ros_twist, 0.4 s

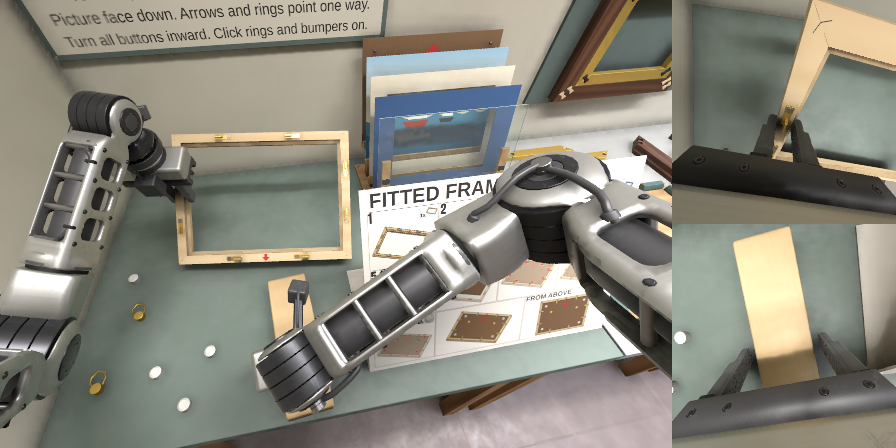R 268 79 19, 34 13 -93, 35 -93 0, 92. L 508 339 121, 29 3 -96, 13 -99 1, 21. Base. Head 5 50. Camera 117 7 533, 64 6 -77, 9 -100 0

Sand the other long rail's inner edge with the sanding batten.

right_twist: {linear: {x: -0.001, y: -0.001, z: 0.072}, angular: {x: 0.09, y: -0.25, z: 0.00}}
right_gripper: {position: 0.095}
left_twist: {linear: {x: 0.028, y: 0.028, z: -0.092}, angular: {x: -0.08, y: 0.57, z: 0.02}}
left_gripper: {position: 0.000}
cmd_vel: {linear: {x: 0.000, y: 0.000}, angular: {z: 0.000}}
head: {pan: 0.00, tilt: 0.00}
